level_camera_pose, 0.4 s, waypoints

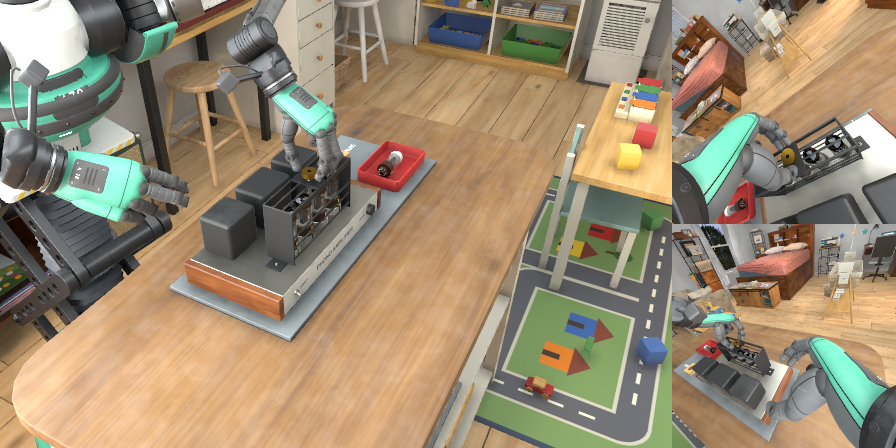R -252 469 702, 24 71 67, 94 0 -33, 65, tips 15 7 124, 24 87 125, 6 87 125, -10 40 66, -22 39 60. L -47 544 878, -1 100 0, -89 -1 45, 31, tips 15 -24 124, 23 -70 126, 6 -70 126, -10 -40 66, -21 -39 60. Base. Camera 738, 0 60 80, 100 0 0
R437617426524571567594500467065t500500500i500500500m500500500r500500500l500500500 L488636470499600500411499545031t500500500i500500500m500500500r500500500l500500500 B500500500

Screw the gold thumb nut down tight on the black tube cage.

R437617426524570567594499467066i500501500 L488636470499600501410500456031
